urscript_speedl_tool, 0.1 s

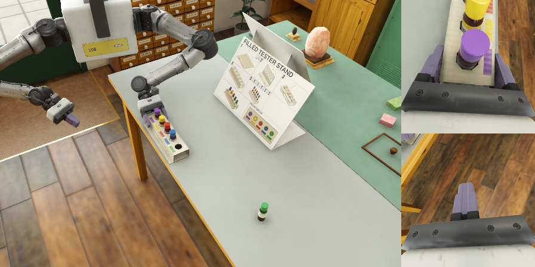R -496 922 951, 78 48 -40, -45 0 -89, 0. L -175 961 1007, 43 50 -75, -87 0 -49, 69. Base. Camera 986, 1 72 70, 100 -1 0

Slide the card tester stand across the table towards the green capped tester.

speedl(in_tool([0.000, 0.000, 0.000, 0.00, 0.00, 0.00]), a=5) # right
rq_move(255) # right
speedl(in_tool([0.025, 0.000, 0.045, 0.04, 0.00, -0.02]), a=5) # left
rq_move(90) # left
set_base([0.000, 0.000, 0.00])
